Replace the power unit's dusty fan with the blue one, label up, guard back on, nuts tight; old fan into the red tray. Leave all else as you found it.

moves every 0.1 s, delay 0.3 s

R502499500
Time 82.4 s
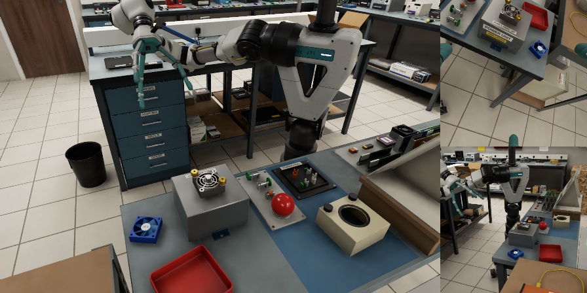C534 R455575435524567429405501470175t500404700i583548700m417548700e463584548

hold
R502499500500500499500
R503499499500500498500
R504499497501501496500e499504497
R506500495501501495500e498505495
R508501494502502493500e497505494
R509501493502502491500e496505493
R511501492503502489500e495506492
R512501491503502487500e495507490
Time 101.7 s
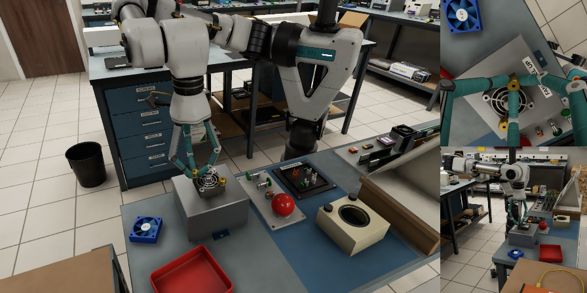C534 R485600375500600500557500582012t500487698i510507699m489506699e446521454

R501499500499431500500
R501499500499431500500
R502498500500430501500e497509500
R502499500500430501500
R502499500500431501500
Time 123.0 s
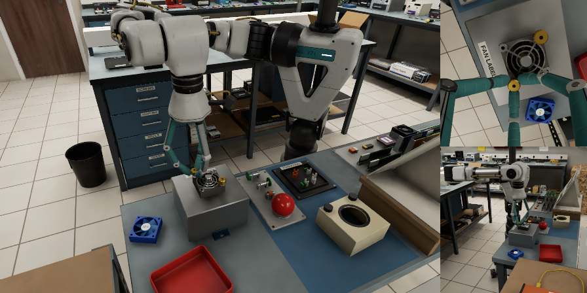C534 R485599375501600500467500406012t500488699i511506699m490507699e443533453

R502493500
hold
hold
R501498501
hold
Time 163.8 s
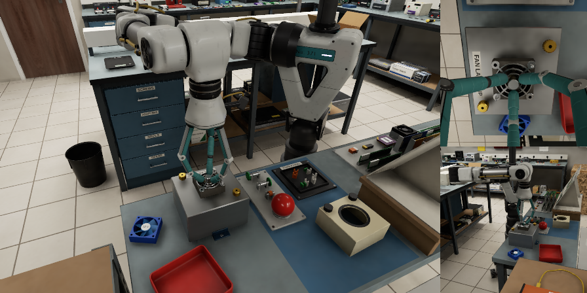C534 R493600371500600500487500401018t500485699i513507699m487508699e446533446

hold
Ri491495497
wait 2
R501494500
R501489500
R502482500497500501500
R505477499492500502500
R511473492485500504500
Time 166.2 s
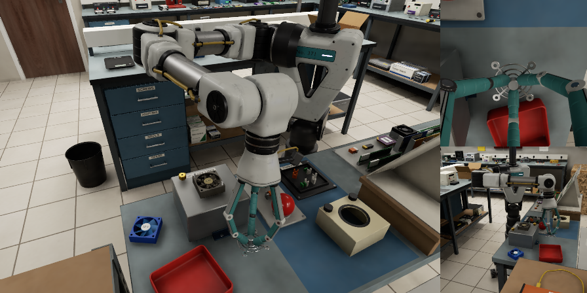C534 R516617340497599487487487402012t500488699i510506699m489506699e464541419

R501506501
hold
hold
R501499500t500505498i494496497m507496497
Rt500502499i498499499m502499499
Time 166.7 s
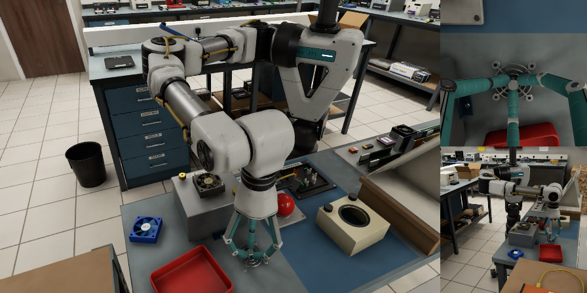C534 R517627340500600500487500401012t500487699i510506699m489505699e468547414

R501498500t500499500i501500500m499500500
R501497500m499500500
R502492500t500499500i501501500m499500500
R501484501t500498500i502501500m498501500
R501471503497500501500t500495500i505503500m496503500e495482507
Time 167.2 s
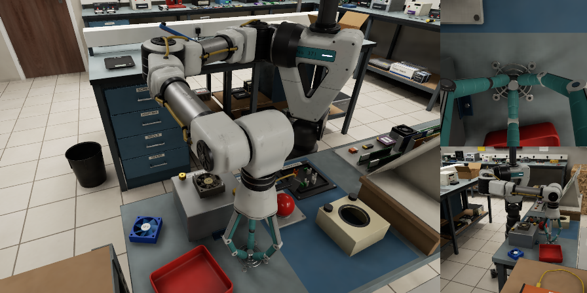C534 R516627340500600500487500401014t500487699i511506699m488506699e468547415

R499459507492500502500t500489500i510506500m491506500
R495448516484500504500t500485500i513508500m487508500
R490443525478500505500t500483500i515509500m485509500
R482445535476500505500t500484500i515509500m485509500
R477450541478500505500t500485500i514508500m486508500
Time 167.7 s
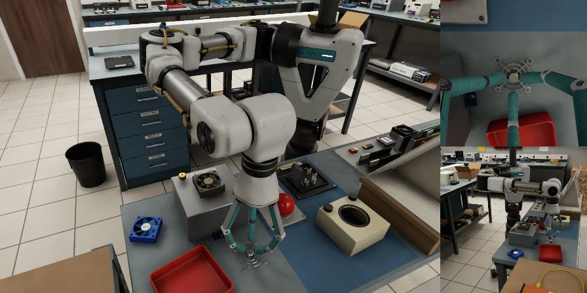C534 R516617341498600494487494401033t500477699i520511699m480511699e464539419

R473456545486500503500
R471462547m496503500
R470472545506500499500
R471484541516500497500
R476505530523500496500e495503507
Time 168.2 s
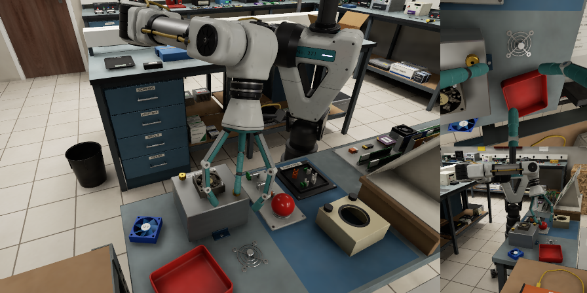C534 R506594355493593464488463408080t500453699i540523699m460523699e447529446

R483524520525500495500
R491534509522500495500
R497535503517500497500t500503500i498499500m502499500
R500528500510500498500t500508500i493496500m507496500
R501521501t500502500i497498500m503498500
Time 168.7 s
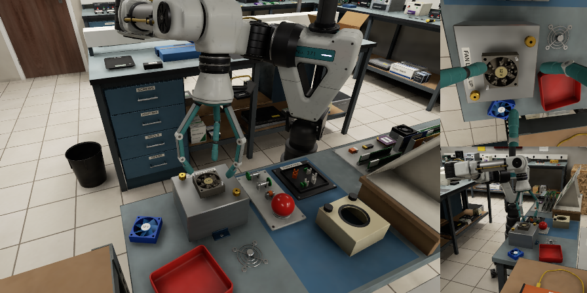C534 R495593370497599484487484402081t500453699i540524699m459524699e445529451

R501511501t500509499i488493499m512493499
Rt500504500i497498500m503498500
Rt500499501i501500501m504498501
R502500500t500507500i491494499m508495499
Rt500516497i480488496m518489496
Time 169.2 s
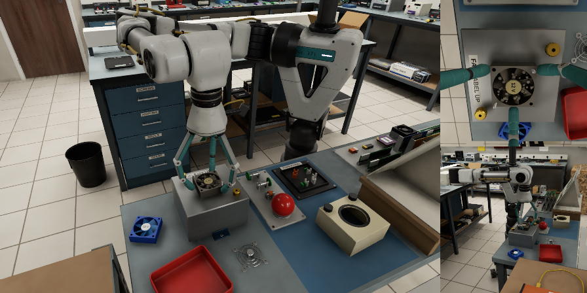C534 R494605372500600500487500401067t500459699i535520699m466520699e446535446

Rt500523495i472483492m525486493
hold
Ri474482492
Rm524486493
Rt500520496
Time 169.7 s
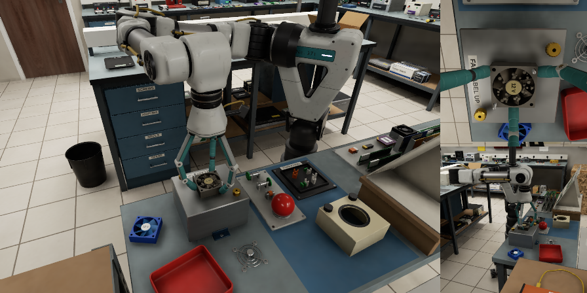C534 R494605372500600500487500401061t500462699i532520699m470517699e446535446

hold
R501498500i475481493m524487493
R501493500
R502486500
R502479500
R502475500
R501470497496501502500i474480492e501486505
R500467492491502503500e500483507
R498473479484506505500e499487509
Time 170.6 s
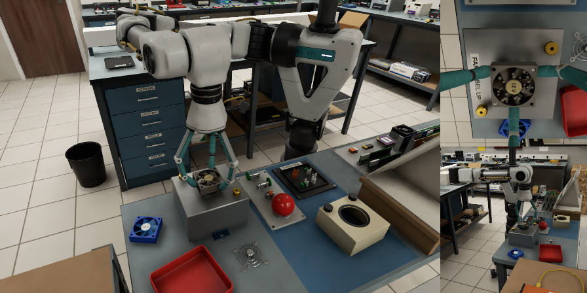C534 R494602371500600500487500401061t500462699i533520699m471518699e446534446

R495485466479509506500e497493509
R493503454476512505500
R491515446477513503500
R491524443484514500500
R490528441492514498500
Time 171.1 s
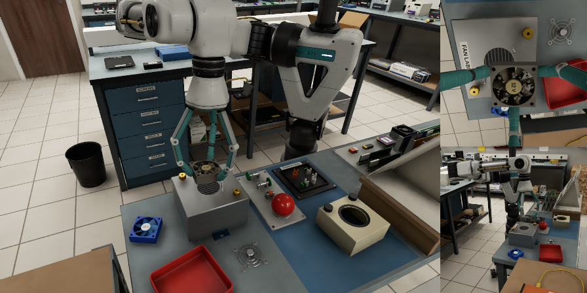C534 R492591364495599484482484403061t500461699i533520699m471518699e446528448

R489532440503513495500
R489534442512512493500
R490536450519510491500
R493536461522508491500
R497530476519505493500
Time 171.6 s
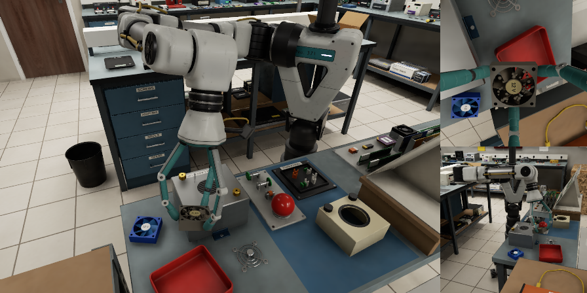C534 R488600338490594468462466414061t500461699i533520699m471518699e450534438

R499522488514503495500
R499511496508502498500i475480492
hold
hold
hold
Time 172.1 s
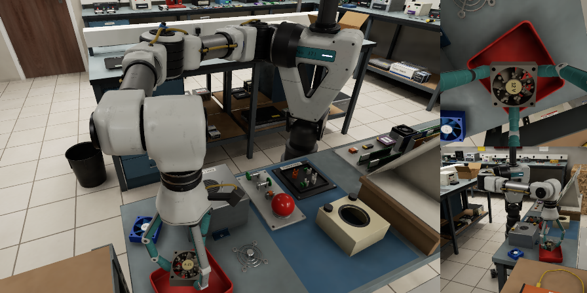C534 R486615324499600497451497413061t500462699i533520699m471518699e469543414

hold
R502499501499498500500
R502500501500495500500i475480492m521486493
R503501502500492500500
R503502502500490500500
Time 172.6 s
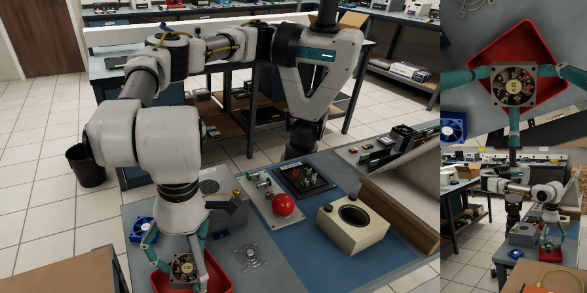C534 R485617324500600500450500413061t500461699i533519699m471518699e471544412

R504502502500489500500
R503503502500490500500
R502506502500493500500
R502509501t501521496i474480492m520487495
R501513501
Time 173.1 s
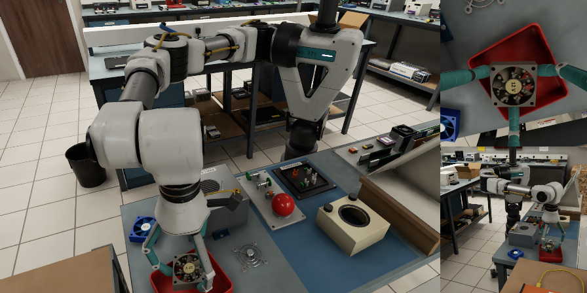C534 R486618324500600500462500408061t500461699i534519699m471517699e470545413

R501516500
R502514500
R502510501
R502505501
hold
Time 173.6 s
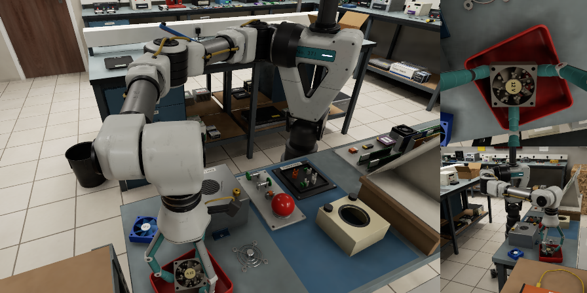C534 R486623325500600500466500406061t500461699i533519699m471517699e470547413

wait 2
Rt501510498i487490497m510494498
R501498501t500499500i500500501m500500501
Ri501500500m499500500
Rt500499500i501501500m499501500
R501498500t500499500i501501499m499501499
R501496500t500498500i502501500m498501500
R502491500t500497500i502501500m497501500
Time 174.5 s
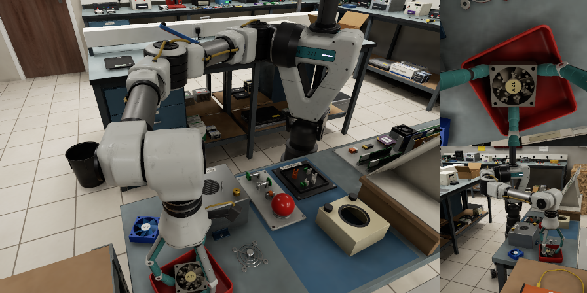C534 R486625325500600500466500406065t500459699i535520700m469518700e470549413

R502485501499500500500t500498500m497502500
R502473502496500502500t500501500m495503500
R502461503492500503500t500501500
R501449505486501506500
R499445510481503508500t500497500i502501500m497502500e471467536
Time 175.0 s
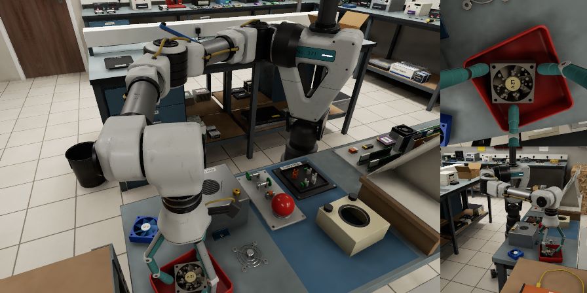C534 R486621325500600499466498406072t500456699i537521699m465521699e469546414

R491452520477509508500t500495500i504503500m495502500e462469552
R481465531475517505500
R471480542477524500500
R464489548482529495500
R460493550491531490500i501500500
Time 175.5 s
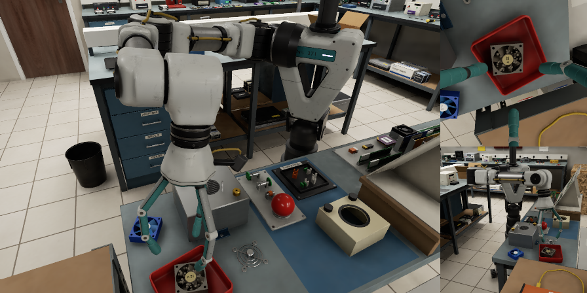C534 R483602327489596475461472412081t500453699i540523699m459523699e459535426

R459495548499532486500
R461501543509530483500
R465510535516526483500
R475526522521519485500
R486541511523511488500
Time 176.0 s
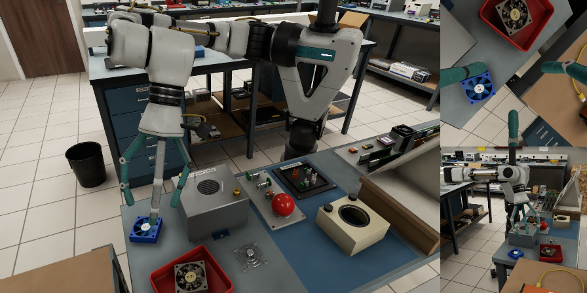C534 R466597347485592463425465444083t500452699i542524699m458524699e443534453

R495548502520505491500
R499546499515502494500
R500536500e505515484
R501524501
R501512501
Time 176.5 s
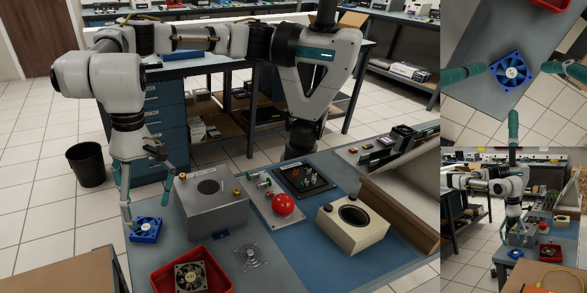C534 R457613356499600495410496457083t500452699i542524699m458524699e444540449

hold
R501501500
hold
hold
R502504500501500500500
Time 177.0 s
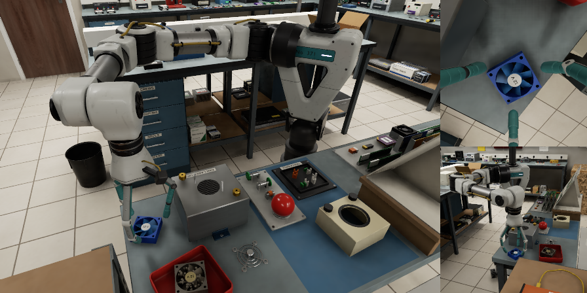C534 R457621356500600499410500457083t500452699i542524699m458524699e445544445

R502509501t500503500i498499500m503499500
R502513501t500508500i493496500m507496500
R501513501t500501500i498499500m502499500
R501508501t500507499i491495499m509495499
Rt500502500i498499500m502499500
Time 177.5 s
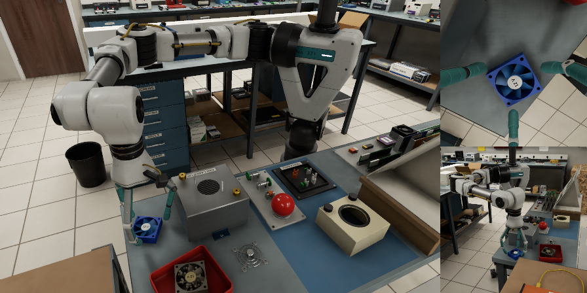C534 R457624356500600500410500457080t500454699i541523699m460523699e445545444

Rt500504500i496498500m504498500
Rt500505500i494497499m506496499
Rt500513498i484491497m517490497
Rt500520496i475486493m526484493
Rt500521496i476486493m526483493
Rt500520496
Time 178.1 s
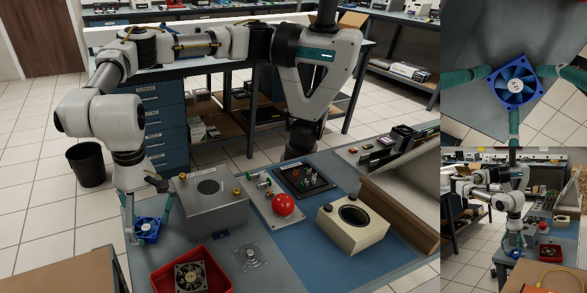C534 R457627356500600500410500457064t500460699i532519699m467520699e445547444

Ri477487494
hold
Rm525482493
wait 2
R501493500
R501485500
R503473501497499502500
R505463504492499504500
R510452507485497508500
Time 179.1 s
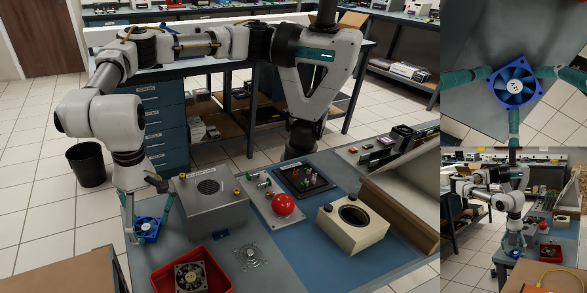C534 R457626356500600500410500457062t500461698i530518699m467520699e445547444

R516446510480495510500
R526445514479492512500
R534449517481489512500e492479540
R544459520489486510500e497479525
R550469520497483507500m525481493
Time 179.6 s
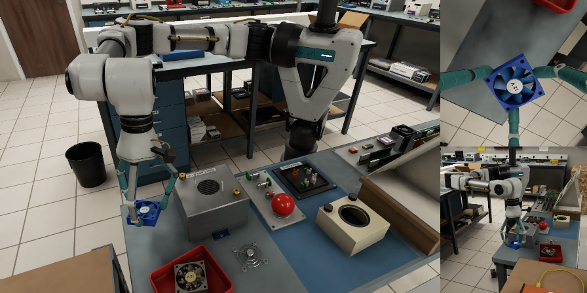C534 R459611357493599485412487455062t500461698i530518699m467520699e441540454

R554481520508482503500
R554489519517481499500
R549496516523482495500
R541502512524485492500
R527506507521490492500
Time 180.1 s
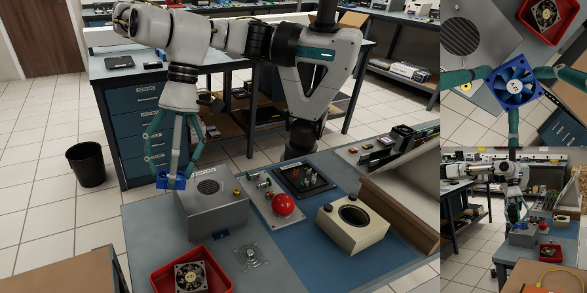C534 R479593365486594470427470438062t500461699i530518699m466519699e442530459

R516508504515494493500
R507506503509497496500
R504504502504499498500
R502501501
Ri479487495
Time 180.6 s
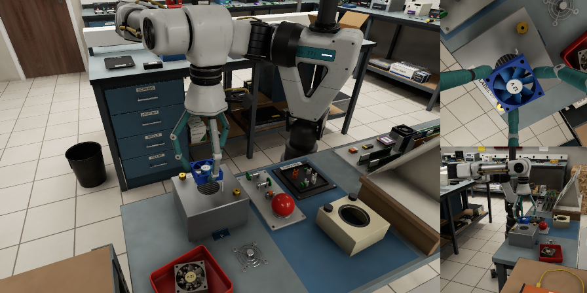C534 R493595371498600497438496421062t500461699i530518699m466519699e446530448

hold
hold
hold
R502501500500499501500
R502502500
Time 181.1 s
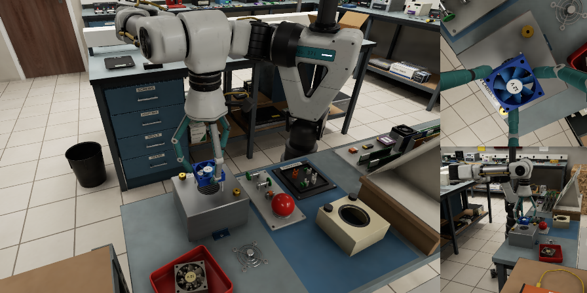C534 R493596372500600501439500421062t500461699i530518699m466519699e446531446

R502504500
R501505500
R501506501
R501506501
R502506501
R502506500
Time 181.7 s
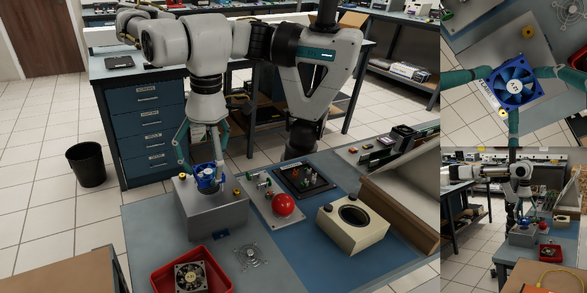C534 R493598372499600501440500420062t500461699i530518699m466519699e447531446

R501506500
R501506500t499520496m525480492
R501506501
R502505501
R502505500
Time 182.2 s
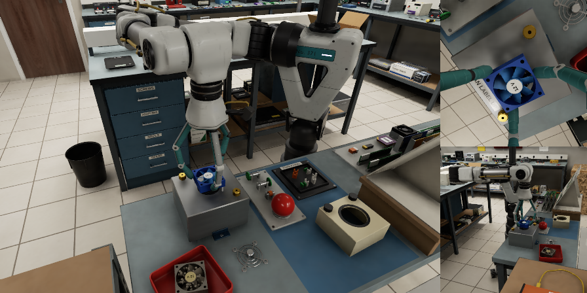C534 R493601372499600501440500420062t500461699i530518699m466519699e446533446

R502506500t499520496i480486494
R501506500e499500502
Re499500502
R501501501
Rt499521496i481487495m526481492
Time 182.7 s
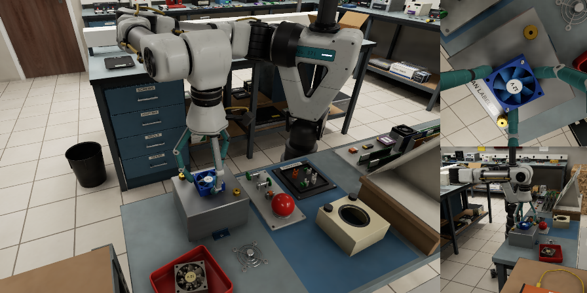C534 R493604372499600501440500420062t500461699i530518699m466519699e446534446

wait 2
R502500500t499511498i489493498m515489497
R502499500t500501500i499499500m501499500
Rt500499500i501500500m499500500
Rt500499500i501501500m499501500
R501498500t500499500i502501500m499501500
R501497500t500498500i502501500m499501500
R501493500t500493500i509505500m495503500
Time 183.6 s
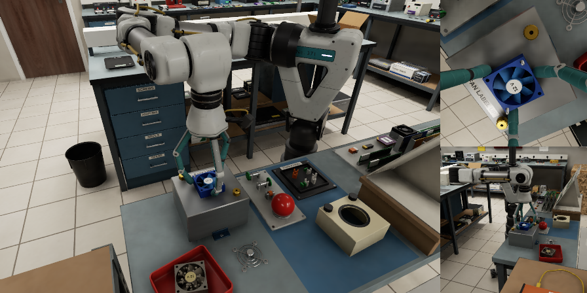C534 R493605372499600500440500420067t500459699i531518699m464520699e446534446

R502487500
R504478499496499501500t500497500
R507470496492497502500t500500501
R514468487486492504500
R523471476480487506500
R531480465477482508500
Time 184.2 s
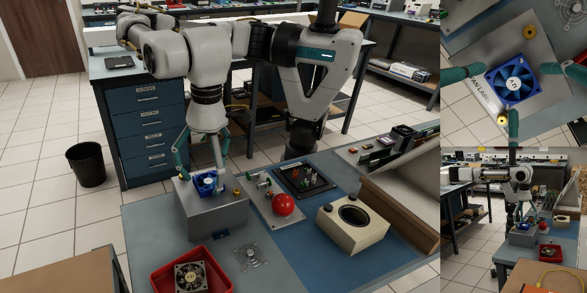C534 R493602371499600500440499420081t500452699i540524699m459523699e446533446

R536488458477480510500t500503500i498498500m503499500e508492487
R537501456481480510500t500508500i493496501m507496501e512495478
R536514456487481510500t500512500i490494501m510494501
R531530461496483507500t500512500i490494500m510494500
R524542467504486504500t500512500i489494500m511494500
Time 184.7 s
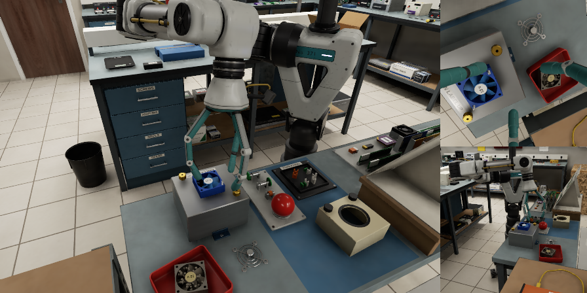C534 R502591359493596471458471414080t500453700i540523699m460523699e448527445

R516550475513490500500t500512500i489494500m511494500
R510553482520494497500t500506500i495497500m505497500
R506550487524497496500t500506499i492495498m508495498
R504543491524498495500t500502500i498499500m503499500
R502532495520499496500t500504499i496498499m504498499
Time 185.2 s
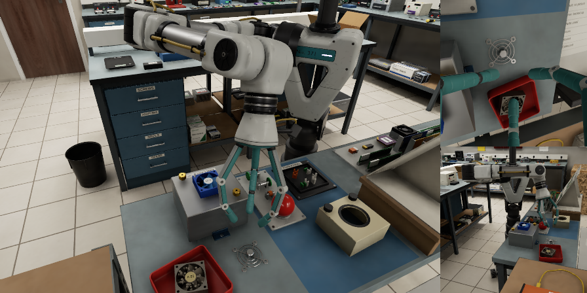C534 R515606342494595469483468407038t500475700i522513700m478513700e459535426

R501521497514500497500t500511497i487493496m513493496
R501511499508500498500t500502499i497498499m503498499
Rt500507498i491494497m509494497
Rt500495502i507504503m492504503
Rt500495502m493504503
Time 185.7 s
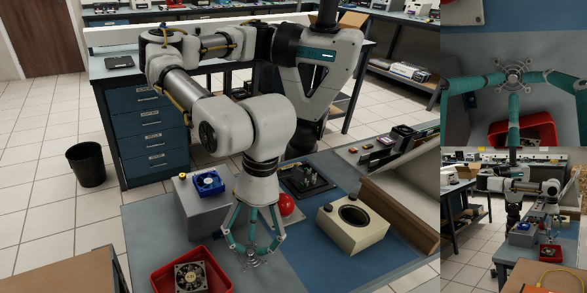C534 R516622340499600497484497401020t500483698i514508698m486508698e467543416

hold
hold
R501502500
R501506500499500501500t500502500i498499500m503499500
R501509500t500504500i496498500m505497500
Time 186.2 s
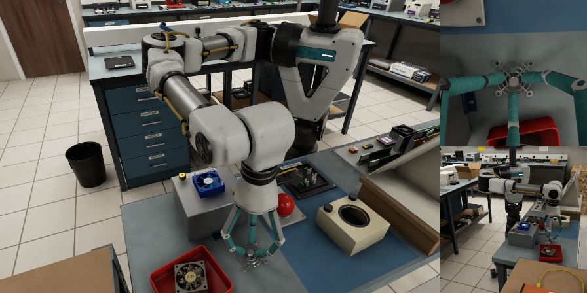C534 R517624340500600501484501401027t500480699i517510699m483510700e468545415

R501509500t500504500i496497500
Rt500501500i499499500m501499500
Rt500504499i494496498m506496498
Rt500501500i499500500m501500500
Rt500504500i497498500m504498500
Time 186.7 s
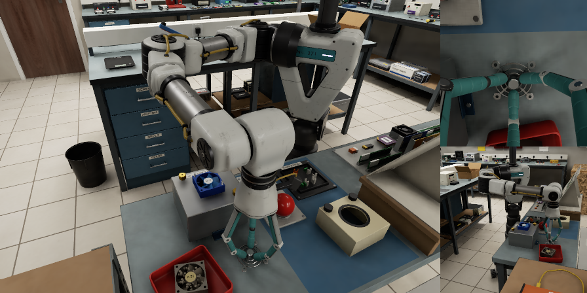C534 R516627340500600500484500401018t500484699i513508699m487507700e468546414

Rt500501500i498499499m503499499
Rt500505498i492496497m508495497
Rt500506497i491495496m510494495
Rm509495497
hold
Rm508495497
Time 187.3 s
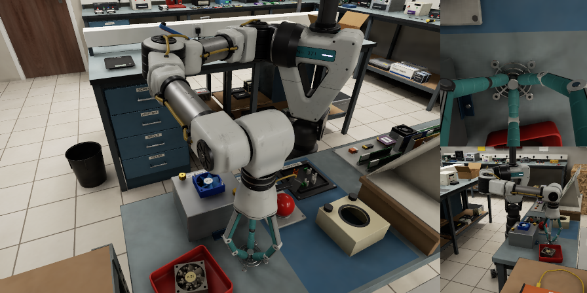C534 R516627340500600500484500401013t500486699i511506699m490506699e468546414

hold
hold
R501493501496500501500
R501486503492500502500
R501475505485500503500
R501466509480500504500
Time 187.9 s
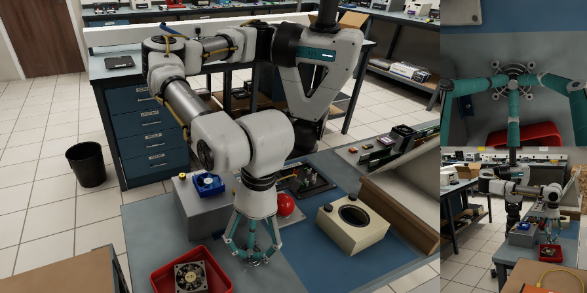C534 R516627340500600500484500401012t500486698i510506698m490505699e468546414

R497456514476500505500
R493450520475499506500e471468544
R487449527479499505500e472470548
R482453533486499504500
R476461538496499502500
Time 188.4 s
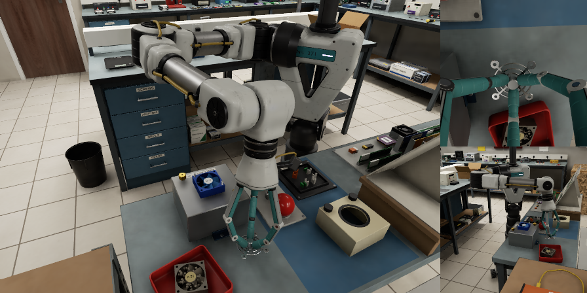C534 R515616341495597477485477404012t500486698i510506698m490505699e460539424

R472469541505499501500
R469476542514499499500
R469483541520499498500
R472492535524499496500
R477500528524499495500
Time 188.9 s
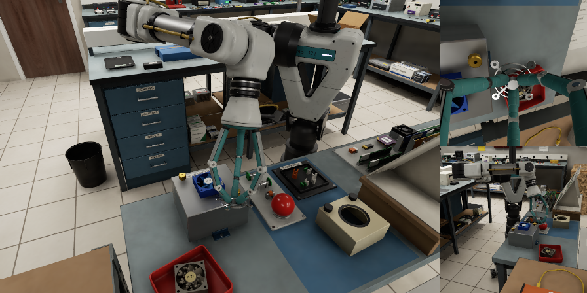C534 R506597354491591460488459410012t500486698i510506698m490505699e448528444

R485507517520499496500
R493509509515499498500
R499507503509500499500
R501504501505500500500
hold
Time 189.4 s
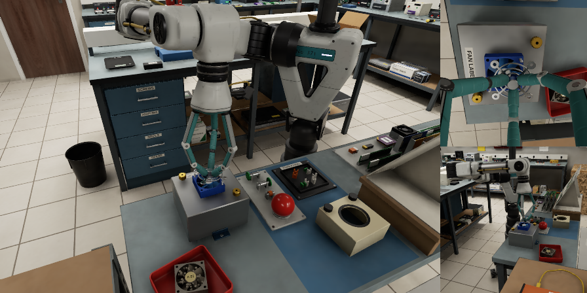C534 R494595370497599489488489401012t500486698i510506698m490505699e446529449

hold
hold
hold
R501500500499500501500
Re499498503
R501500500t500505499i493495498m509494496
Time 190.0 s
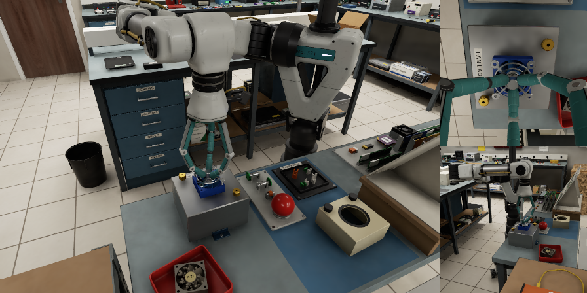C534 R493597371497600498489498401012t500486698i510506698m490505699e447530446

R502500500
R502502500
R502504501
R501506501
R501506500
